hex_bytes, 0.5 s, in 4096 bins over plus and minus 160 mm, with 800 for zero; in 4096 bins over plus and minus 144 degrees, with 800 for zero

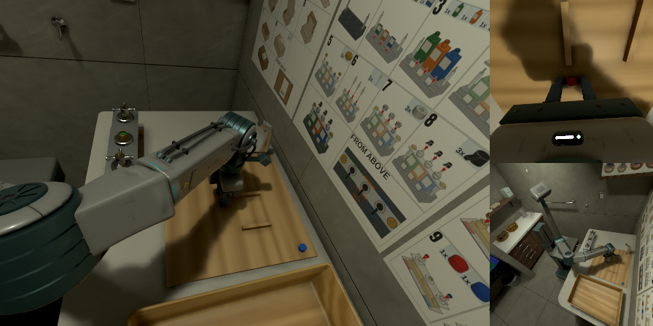R 39 531 394, 0 100 0, 29 0 -96, 34. Base. Camera 1432, 13 70 70, 98 -19 0

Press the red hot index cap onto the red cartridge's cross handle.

8018007FA800800800EAF800800800
